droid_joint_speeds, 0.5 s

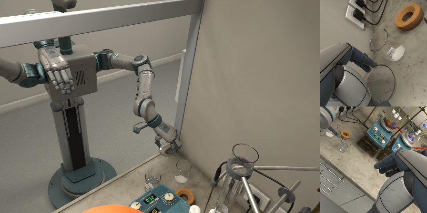R joints 151 44 74 91 -36 -105 69, 489 -141 1287, 0 0 -100, 98 18 0, 93, tips 15 -10 122, 21 103 119, 4 105 123, -13 105 119, -28 101 98. L joints 108 21 68 59 -82 -91 92, 726 196 991, -4 19 -98, -89 -46 -5, 66, tips 14 -7 122, 24 -87 123, 6 -88 123, -8 -29 65, -17 -31 56. Torso joints 767. Camera 1311 -324 1784, -64 50 -59, 56 82 8

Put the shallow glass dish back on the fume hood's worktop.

[0.00, 0.00, 0.00, 0.00, 0.00, 0.00, 0.00, 0.00, 0.000, 0.000, 0.000, 0.000, 0.000, 0.000, 0.000, 0.000, 0.000, 0.000, 0.000, 0.000, 0.000, 0.000, 0.000, -0.25, -0.23, -0.09, -0.59, 0.14, 0.03, 0.37, 0.45, 0.002, 0.000, 0.000, -0.001, -0.002, 0.000, 0.000, 0.000, 0.000, 0.000, 0.000, 0.000, 0.000, 0.000, 0.000, 0.001]
